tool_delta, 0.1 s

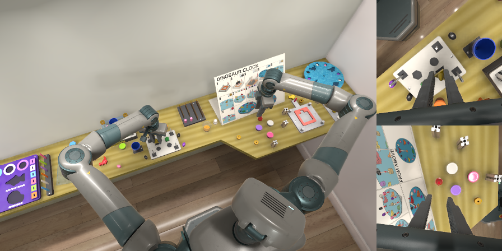R 333 1079 650, 0 100 -1, 4 -1 -100, 37. L -194 1136 514, 0 100 0, -98 0 18, 22. Base. Camera 2041, -3 88 47, 100 3 0

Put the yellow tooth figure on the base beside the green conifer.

R525495527501500502500 L499500509500500500478 B500500500
